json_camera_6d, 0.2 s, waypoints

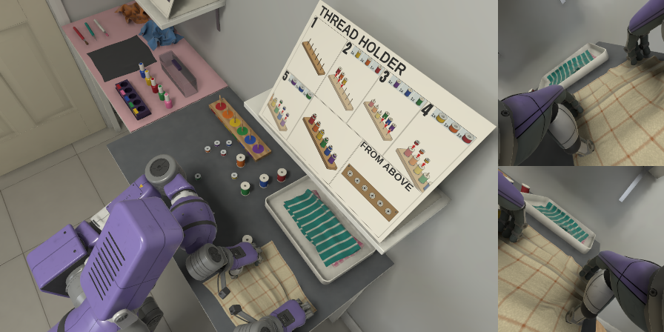R 102 410 1003, 8 51 85, 82 -52 23, 72, tips 15 4 125, 21 90 126, 4 91 125, -13 89 122. L -9 299 1086, 1 55 83, -82 48 -30, 58, tips 15 -10 124, 21 -83 126, 4 -83 126, -12 -83 122. Base. Camera 1081, 0 -56 -83
{"right": {"position": [0.102, 0.410, 1.003], "rotation": [-0.566, -0.681, 0.465, 0.820, -0.522, 0.235], "gripper": 0.072, "thumb": [0.015, 0.004, 0.125], "index": [0.021, 0.090, 0.126], "middle": [0.004, 0.091, 0.125], "ring": [-0.013, 0.089, 0.122]}, "left": {"position": [-0.009, 0.299, 1.086], "rotation": [0.566, 0.684, -0.461, -0.824, 0.479, -0.301], "gripper": 0.058, "thumb": [0.015, -0.010, 0.124], "index": [0.021, -0.083, 0.126], "middle": [0.004, -0.083, 0.126], "ring": [-0.012, -0.083, 0.122]}, "base": [0.000, 0.000, 0.000]}

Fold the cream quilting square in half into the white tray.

{"right": {"position": [0.099, 0.413, 1.002], "rotation": [-0.566, -0.681, 0.465, 0.820, -0.521, 0.236], "gripper": 0.066, "thumb": [0.015, 0.006, 0.124], "index": [0.021, 0.086, 0.126], "middle": [0.004, 0.086, 0.125], "ring": [-0.013, 0.084, 0.122]}, "left": {"position": [-0.010, 0.300, 1.087], "rotation": [0.566, 0.684, -0.461, -0.824, 0.480, -0.300], "gripper": 0.061, "thumb": [0.016, -0.007, 0.125], "index": [0.021, -0.083, 0.125], "middle": [0.004, -0.083, 0.126], "ring": [-0.012, -0.083, 0.122]}, "base": [0.000, 0.000, 0.000]}
